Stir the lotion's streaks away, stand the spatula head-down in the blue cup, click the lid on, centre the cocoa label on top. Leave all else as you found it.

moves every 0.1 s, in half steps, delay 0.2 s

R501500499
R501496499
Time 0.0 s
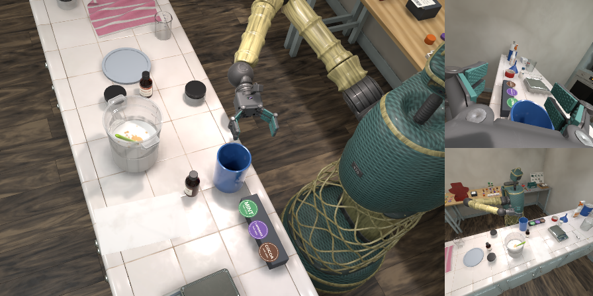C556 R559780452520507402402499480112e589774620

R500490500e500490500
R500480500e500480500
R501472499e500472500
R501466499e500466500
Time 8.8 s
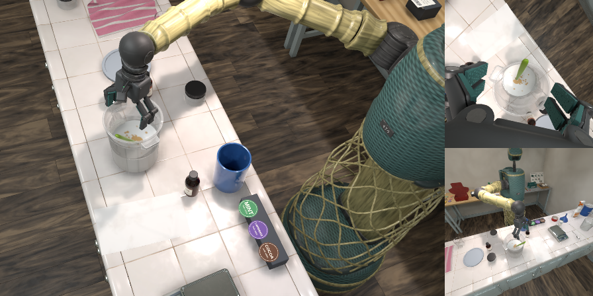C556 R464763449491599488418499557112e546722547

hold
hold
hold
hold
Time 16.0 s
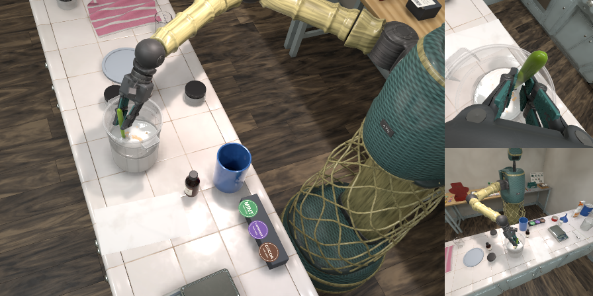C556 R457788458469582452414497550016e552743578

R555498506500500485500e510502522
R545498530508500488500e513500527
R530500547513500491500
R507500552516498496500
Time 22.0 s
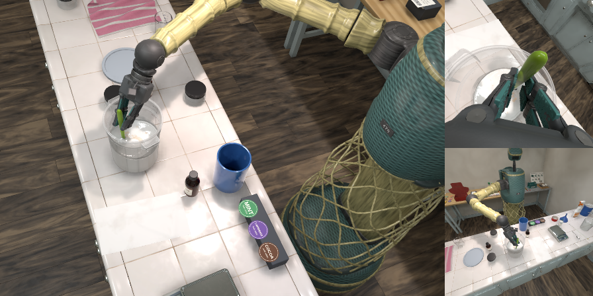C556 R458788458469582452414497550016e552743578

R553498510502500486500e511504524
R546498533509500486500
R527498548513500491500
R504498554516498496500
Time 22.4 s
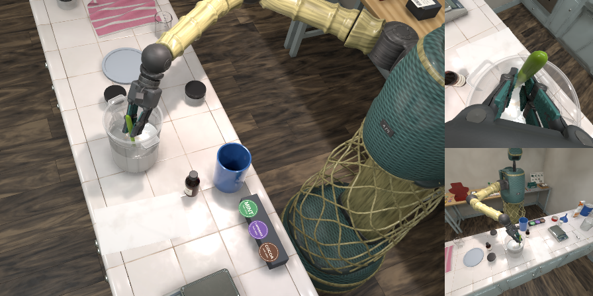C556 R468788456475583450414505551016e554744583

R482500547515498505500
R463500533512500510500
R453498509505500512500
R450496485498500514500
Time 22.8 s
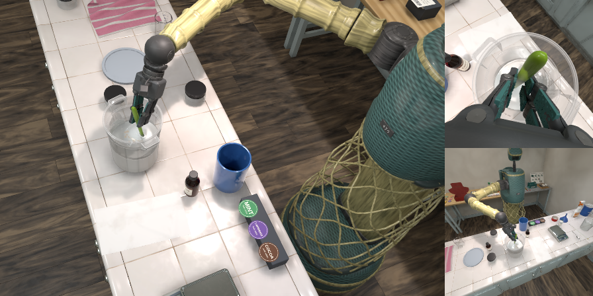C556 R467788466476587458414500550016e555742585

R459498462491500514500
R478498447487500509500
R502496444485500502500
R523496451485500495500
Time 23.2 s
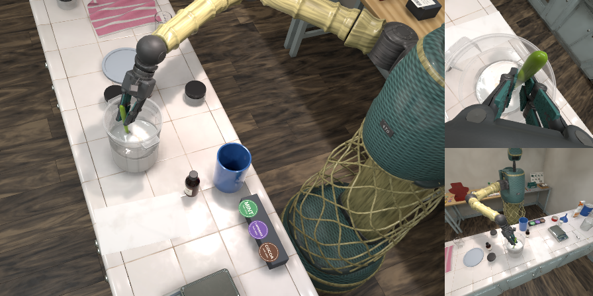C556 R457788462469584456414494550016e552743579

R541498469488500490500e501514504
R551500490495500488500
R551500518504500489500
R543502536510500488500
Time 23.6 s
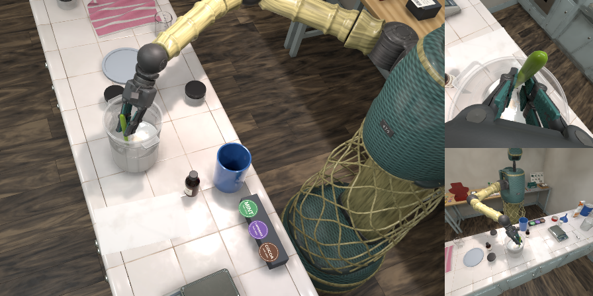C556 R463788454472581448414503551016e553744580

R522498551515498492500
R501498552516498496500
R478498544513498504500
R462500530510500509500
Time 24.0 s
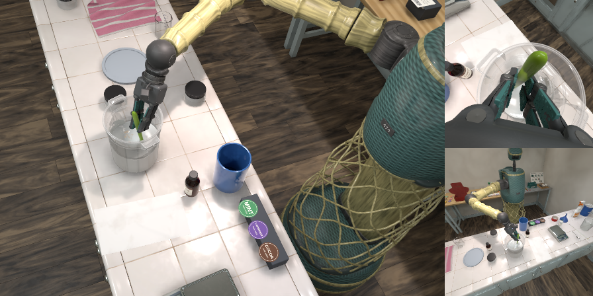C556 R470788462477586454414504551016e555742585

R452498506504500514500
R451496481498500514500e489508476
R462496459490500512500e487514473
R478498447485500508500e490516478
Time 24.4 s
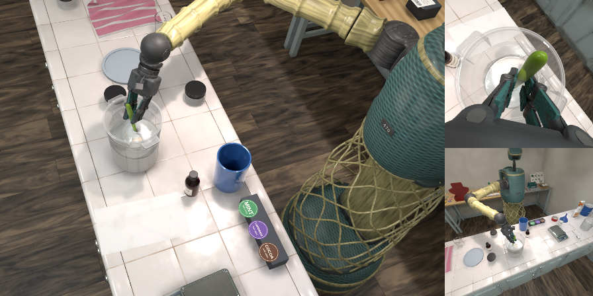C556 R461788467472586458414496550016e554742582

R504496447484500504500e491512483
R520500454486500498500
R517498472490500497500
R507496490
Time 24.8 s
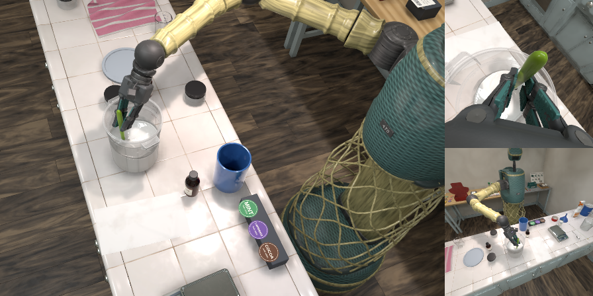C556 R458788457469581451414498551016e552745578

R503498497
hold
hold
hold
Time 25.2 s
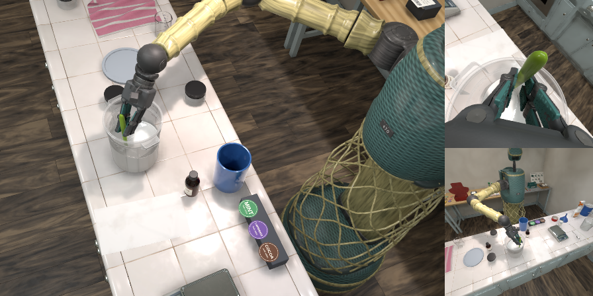C556 R460788454470580448414500551016e552745578

hold
hold
hold
hold
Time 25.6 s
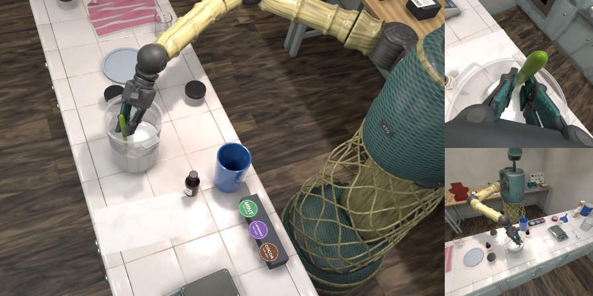C556 R460788454470580448414500551016e552745578

hold
hold
R525498499500500494500
R547498502502500488500
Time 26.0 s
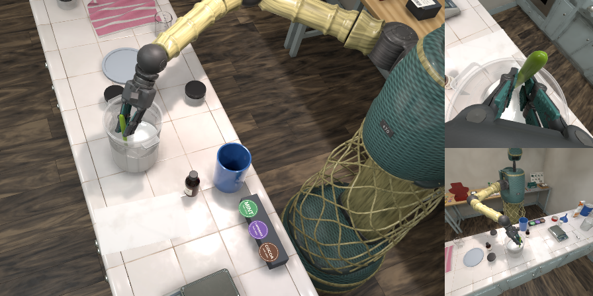C556 R460788454470580448414500551015e552745578

R551498518506500487500
R541498536510500486500
R521500548515500492500
R501500552515498498500
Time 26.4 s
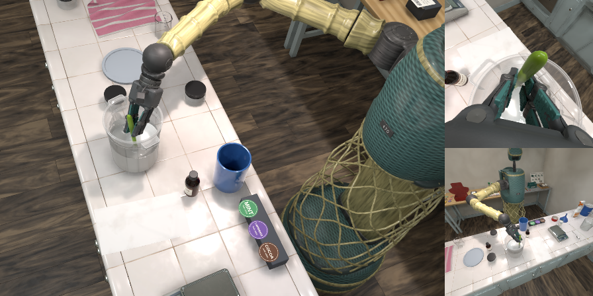C556 R468788457475583450414505551016e554743583

R478500544513498504500
R462498530510498509500
R453498504504498514500e492508485
R451498483498500514500e491512481
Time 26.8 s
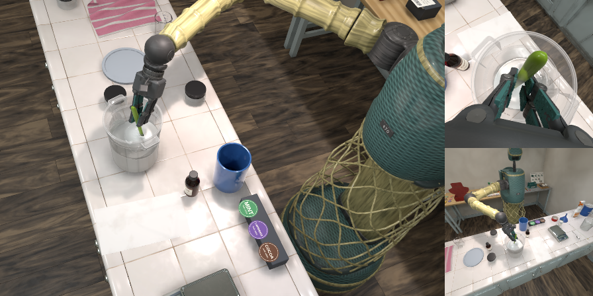C556 R466788467476587458414500550016e555741585

R462498461490500512500
R478498447487500509500
R504496447485502502500
R525498451487500496500
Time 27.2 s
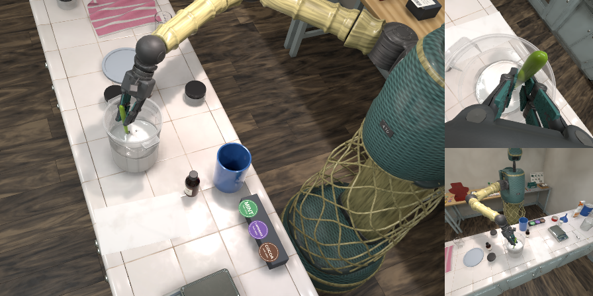C556 R457788461469583454414495550016e552743579

R543498469490500491500
R551498490495500488500
R549498517502500486500
R541498536510500488500
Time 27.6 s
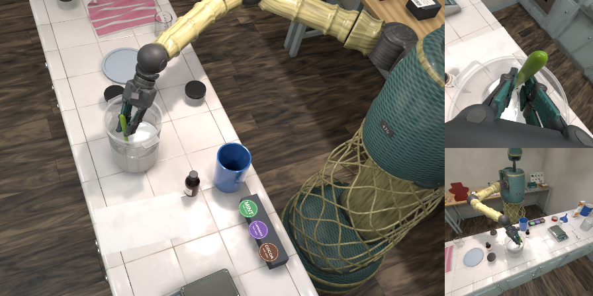C556 R463788454472581449414502551016e553744580

R522498551515500492500
R503500553515498498500
R478500544513498504500
R460500529512500510500
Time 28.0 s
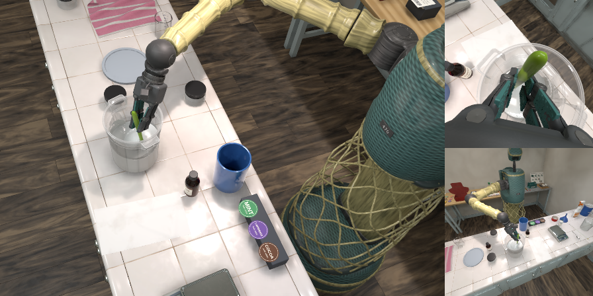C556 R470788462477586454414504551016e555742585

R453498504505500512500e491506483
R451498483498498514500
R464498462490498514500
R480498448485500508500
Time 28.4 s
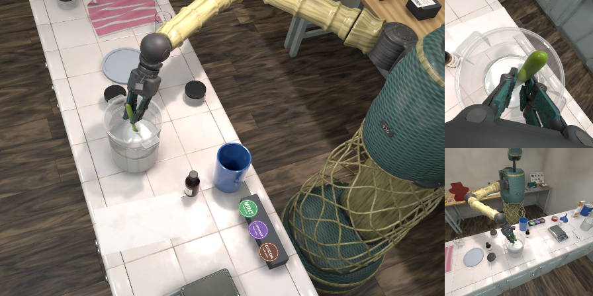C556 R461788467472587459414496550016e554742582

R504498447485502502500
R519496451486502498500
R518496470490500497500
hold
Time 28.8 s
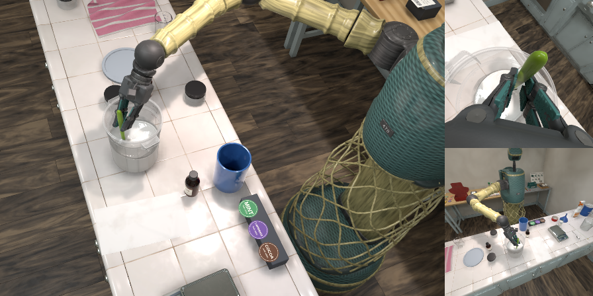C556 R458788457469582451414498551016e552744578

hold
R502500501498500499500
hold
hold
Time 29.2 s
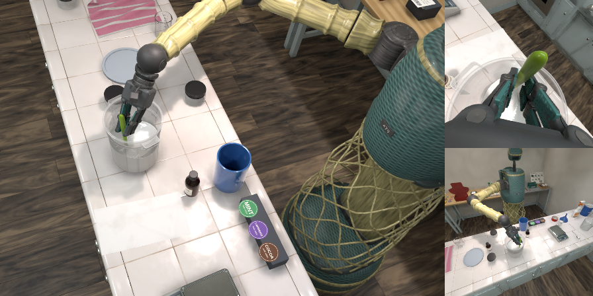C556 R460788454470580449414500551016e552745578

hold
hold
R502492501
R505480506502500499500
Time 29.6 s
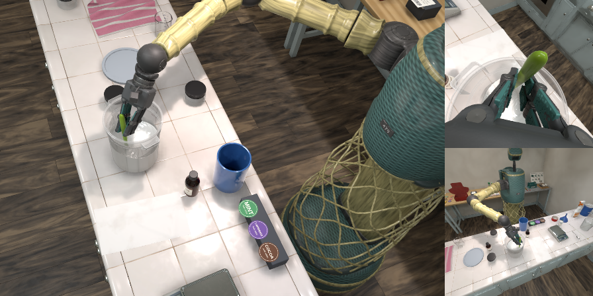C556 R460788454470580448414500551015e552745578

R509462511505500497500
R512446514507500498500
R514432517507500496500
R512424514507500496500
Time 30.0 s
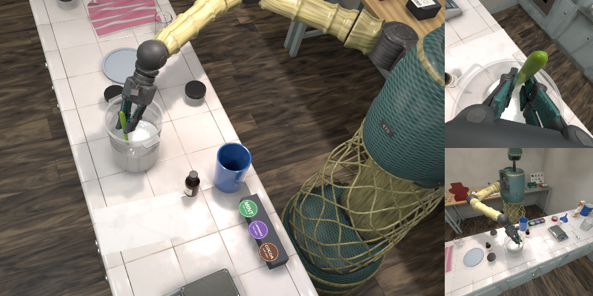C556 R461782456471581450414500551016e552741579

R511416512505500497500e502470499
R510412507504500499500e499470491
R507406504502500499500
R506398500
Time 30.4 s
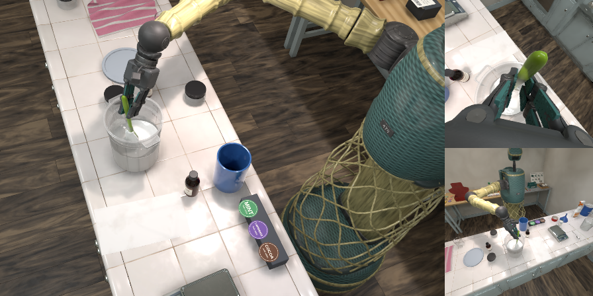C556 R463766460473584454414500551016e553734579

R507396498
R507394498
R507396496
R512404495502504501500
